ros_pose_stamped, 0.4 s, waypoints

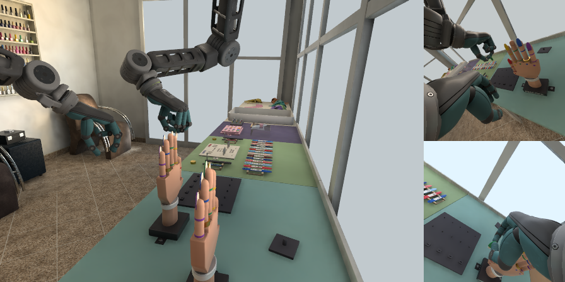R 98 -108 235, -4 -3 -100, -83 -55 5, 0, tips 18 38 105, 19 51 107, 7 44 63, -10 43 56. L 168 77 208, 0 -12 -99, 9 99 -12, 25, tips 16 -26 124, 23 -67 125, 6 -66 126, -10 -40 66. Camera -503 283 425, 72 -63 -28, -66 -75 2
right_pose: {position: {x: 0.0978, y: -0.1079, z: 0.2352}, orientation: {x: 0.880, y: -0.475, z: -0.011, w: 0.025}}
right_gripper: {position: 0.0000}
right_thumb: {thumb_x: 0.0175, thumb_y: 0.0380, thumb_z: 0.1054}
right_index: {index_x: 0.0192, index_y: 0.0513, index_z: 0.1074}
right_middle: {middle_x: 0.0069, middle_y: 0.0442, middle_z: 0.0632}
right_ring: {ring_x: -0.0100, ring_y: 0.0427, ring_z: 0.0559}
left_pose: {position: {x: 0.1676, y: 0.0772, z: 0.2084}, orientation: {x: 0.043, y: 0.997, z: -0.061, w: 0.001}}
left_gripper: {position: 0.0252}
left_thumb: {thumb_x: 0.0157, thumb_y: -0.0264, thumb_z: 0.1239}
left_index: {index_x: 0.0235, index_y: -0.0669, index_z: 0.1253}
left_middle: {middle_x: 0.0058, middle_y: -0.0664, middle_z: 0.1255}
left_ring: {ring_x: -0.0098, ring_y: -0.0402, ring_z: 0.0661}

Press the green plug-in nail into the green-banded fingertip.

right_pose: {position: {x: 0.0396, y: -0.0327, z: 0.2861}, orientation: {x: 0.885, y: -0.466, z: -0.013, w: 0.021}}
right_thumb: {thumb_x: 0.0178, thumb_y: 0.0440, thumb_z: 0.1023}
right_index: {index_x: 0.0204, index_y: 0.0454, index_z: 0.1033}
right_middle: {middle_x: 0.0069, middle_y: 0.0445, middle_z: 0.0633}
right_ring: {ring_x: -0.0100, ring_y: 0.0425, ring_z: 0.0558}
left_pose: {position: {x: 0.1683, y: 0.0766, z: 0.2093}, orientation: {x: 0.045, y: 0.997, z: -0.060, w: 0.001}}
left_thumb: {thumb_x: 0.0160, thumb_y: -0.0260, thumb_z: 0.1239}
left_middle: {middle_x: 0.0058, middle_y: -0.0670, middle_z: 0.1256}
left_ring: {ring_x: -0.0098, ring_y: -0.0401, ring_z: 0.0653}
